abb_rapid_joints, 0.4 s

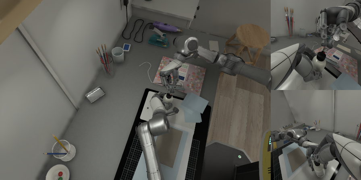R joints 30 41 -5 96 -88 83 -169, 552 -176 165, -37 60 -71, 85 53 0, 0, tips 17 43 135, 19 57 136, 7 48 68, -11 46 60. L joints 52 23 -52 84 -102 43 -147, 557 -171 65, -39 -62 -69, -85 53 0, 42, tips 13 -19 134, 25 -77 136, 6 -77 135, -11 -71 131. Torso joints 610. Camera 556 290 964, 17 -45 -88, -94 -35 0
T_ROB_R: MoveAbsJ [29.5,41.5,-4.8,95.7,-88.0,82.8,-169.3], vmax, fine, tool0;
T_ROB_R: g_MoveTo 0.0;
T_ROB_R: Set_thumb [17.2,42.8,134.5];
T_ROB_R: Set_index [18.6,57.3,136.2];
T_ROB_R: Set_middle [6.8,48.1,68.2];
T_ROB_R: Set_ring [-11.0,46.2,60.2];
T_ROB_L: MoveAbsJ [51.9,23.4,-52.2,83.6,-102.5,43.1,-147.0], vmax, fine, tool0;
T_ROB_L: g_MoveTo 41.9;
T_ROB_L: Set_thumb [13.4,-18.7,133.8];
T_ROB_L: Set_index [24.7,-76.5,135.8];
T_ROB_L: Set_middle [6.5,-77.1,135.1];
T_ROB_L: Set_ring [-10.8,-71.0,131.1];
Set_torso [610.4];

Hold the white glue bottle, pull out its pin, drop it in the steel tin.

T_ROB_R: MoveAbsJ [30.2,41.8,-4.7,95.6,-87.7,83.1,-168.7], vmax, fine, tool0;
T_ROB_R: Set_thumb [18.2,51.3,131.9];
T_ROB_R: Set_index [19.4,46.3,132.6];
T_ROB_R: Set_ring [-11.0,46.3,60.1];
T_ROB_L: MoveAbsJ [51.7,23.4,-52.2,83.5,-102.4,43.0,-147.2], vmax, fine, tool0;
T_ROB_L: g_MoveTo 27.0;
T_ROB_L: Set_thumb [11.4,-49.8,125.8];
T_ROB_L: Set_index [23.4,-61.6,131.8];
T_ROB_L: Set_middle [6.1,-65.2,131.2];
T_ROB_L: Set_ring [-11.0,-68.4,130.7];
